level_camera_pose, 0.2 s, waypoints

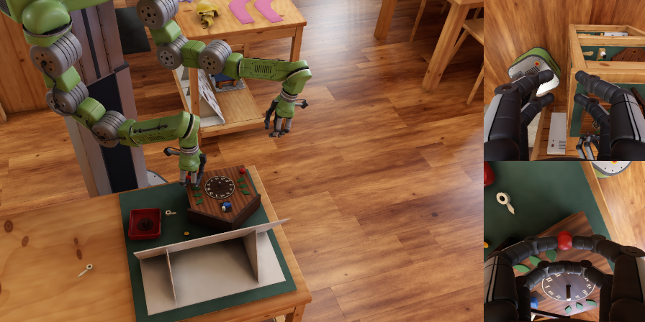R -130 1191 1050, 5 100 -1, 23 0 97, 13, tips 19 -14 130, 18 16 130, -18 5 130, -18 -5 130. L 151 1133 1255, -24 97 -6, 28 1 -96, 27, tips 18 21 147, 18 -22 146, -18 -22 146, -18 22 146. Base. Camera 1277, 2 72 69, 100 -3 0
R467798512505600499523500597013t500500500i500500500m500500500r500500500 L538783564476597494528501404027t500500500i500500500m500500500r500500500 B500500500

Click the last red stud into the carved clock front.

R467798512505600499523500597000t500513492i500478487m500480485r500521485 Lt500500499i500501500r500499500
